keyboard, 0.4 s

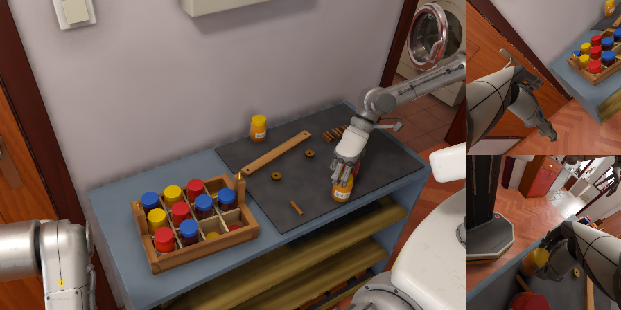R 341 850 839, 0 100 0, -64 0 -77, 39, tips 14 23 134, 26 78 135, 6 78 135, -11 44 69. L -316 679 427, 0 100 0, 35 0 -94, 104, tips 9 10 133, 25 -112 135, 7 -113 135, -11 -113 131. Base. Camera 944, 1 68 74, 100 -2 0

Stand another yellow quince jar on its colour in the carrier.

R> a13 r17 w5 q1 x15 thumb 0 2 -1 index -1 -4 -1 middle 0 -2 -1 ring 0 1 -4
